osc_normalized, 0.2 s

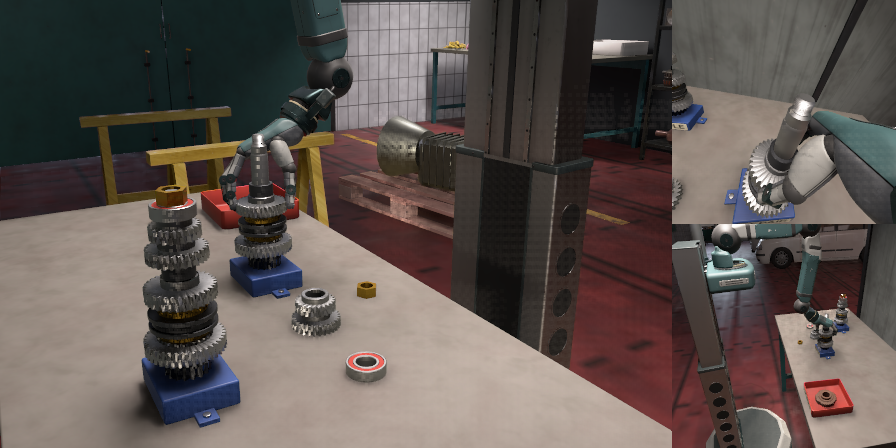R 516 -3 916, 23 35 -91, 83 -55 0, 71, tips 15 3 124, 20 89 125, 4 89 125. Base. Camera 983 873 1201, -54 -78 -31, -82 58 -2

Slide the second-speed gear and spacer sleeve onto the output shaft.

[0.002, 0.003, -0.003, 0.000, 0.000, 0.000, -0.44, -0.020, -0.219, 0.028, 0.001, 0.139, 0.013, -0.007, 0.064, 0.008, 0.000, 0.000, 0.000]
